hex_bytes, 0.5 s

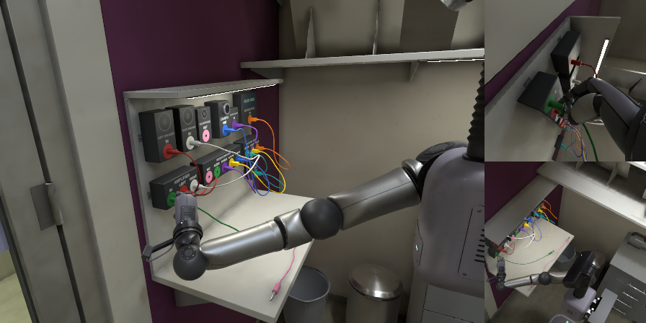R -180 315 689, -36 24 90, 14 -94 31, 0, tips 2 33 102, 13 49 106, 6 38 53, -8 36 47. Base. Camera 534, -1 30 96, 100 4 0

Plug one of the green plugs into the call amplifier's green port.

7CF80A754800800800FF575971184D7C992587C800800800800800800804801800
